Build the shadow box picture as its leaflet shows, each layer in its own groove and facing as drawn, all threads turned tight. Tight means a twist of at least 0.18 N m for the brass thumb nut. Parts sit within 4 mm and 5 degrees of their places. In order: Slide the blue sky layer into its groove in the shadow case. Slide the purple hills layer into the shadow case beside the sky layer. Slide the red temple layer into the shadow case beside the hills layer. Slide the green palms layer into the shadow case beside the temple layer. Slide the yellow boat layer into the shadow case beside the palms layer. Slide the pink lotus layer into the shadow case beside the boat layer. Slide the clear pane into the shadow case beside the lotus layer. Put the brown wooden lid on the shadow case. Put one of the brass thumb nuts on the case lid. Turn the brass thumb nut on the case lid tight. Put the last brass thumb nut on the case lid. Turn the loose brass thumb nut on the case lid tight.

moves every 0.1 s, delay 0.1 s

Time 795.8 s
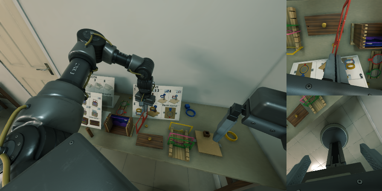C541 R550558269500600500581500442110e602484229 L498631363500600500415500553001e444534361 E536540

L451498510500547500500e451504492
L450499511500548500500e449510490
L450502511500548501500
L453506510500545501500
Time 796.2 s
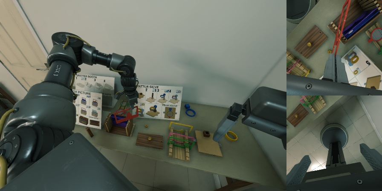C541 R550558269500600500581500442110e601484229 L477630368501600500469500595001e421536358 E536540

L465510507500533501500
L480512504500520500500
L492508501500510500500
L499502500
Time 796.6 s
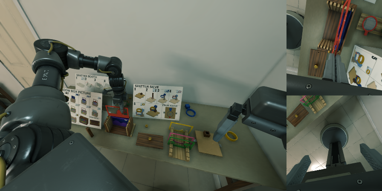C541 R550558269500600500581500442110e602484229 L462634371500600500519500598001e409540354 E536540

hold
hold
L500506500
L500512500
